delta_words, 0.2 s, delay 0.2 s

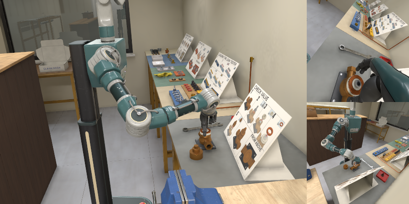R 209 601 1216, -2 100 1, 17 -1 99, 70, tips 15 4 124, 24 89 125, 6 90 125, -10 41 65, -21 39 59. Base. Camera 684, -2 34 94, 100 6 0

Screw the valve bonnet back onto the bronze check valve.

R left 16 up 38 near 30 ccw 1 open 1t500500500i500500500m500500500r500499501l500500499 B500500500
